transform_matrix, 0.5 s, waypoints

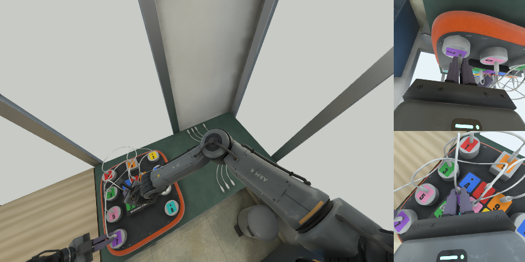R 501 215 952, 47 52 -71, 74 -67 0, 10. L 349 322 946, 6 -64 -77, 100 9 0, 10. Base. Camera 224 -33 1669, 51 -27 -82, -46 -89 0
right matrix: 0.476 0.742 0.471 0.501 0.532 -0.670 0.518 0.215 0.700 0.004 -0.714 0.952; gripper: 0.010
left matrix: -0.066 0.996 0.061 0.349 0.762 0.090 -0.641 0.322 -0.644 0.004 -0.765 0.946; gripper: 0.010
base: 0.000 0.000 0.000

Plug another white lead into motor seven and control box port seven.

right matrix: 0.476 0.743 0.471 0.500 0.532 -0.670 0.518 0.215 0.700 0.004 -0.714 0.944; gripper: 0.000
left matrix: -0.067 0.996 0.061 0.347 0.764 0.090 -0.639 0.323 -0.642 0.003 -0.767 0.938; gripper: 0.000
